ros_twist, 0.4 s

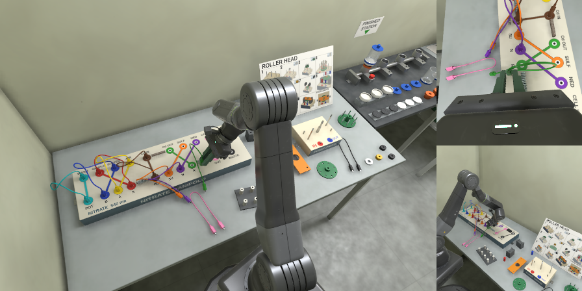R 537 -88 118, 13 58 -81, 98 -22 -1, 14. Base. Camera 58 265 1009, 45 -40 -80, -61 -79 5

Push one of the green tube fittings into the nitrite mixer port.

twist: {linear: {x: 0.096, y: 0.040, z: -0.052}, angular: {x: 0.00, y: 0.00, z: 0.00}}
gripper: {position: 0.000}
cmd_vel: {linear: {x: 0.000, y: 0.000}, angular: {z: 0.000}}
